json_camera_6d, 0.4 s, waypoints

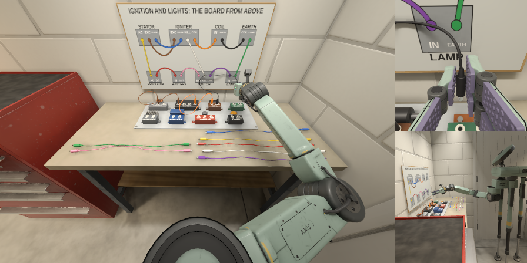R 214 -242 704, 1 -43 90, 100 2 0, 11. Base. Head 0 43. Camera 441, 0 -73 -68
{"arm": {"position": [0.214, -0.242, 0.704], "rotation": [0.015, -0.901, -0.433, 1.000, 0.018, -0.004], "gripper": 0.011}, "base": [0.000, 0.000, 0.000], "head": [0.001, 0.750]}

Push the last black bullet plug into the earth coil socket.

{"arm": {"position": [0.213, -0.200, 0.730], "rotation": [0.005, -0.899, -0.439, 1.000, 0.009, -0.007], "gripper": 0.008}, "base": [0.000, 0.000, 0.000], "head": [0.001, 0.750]}
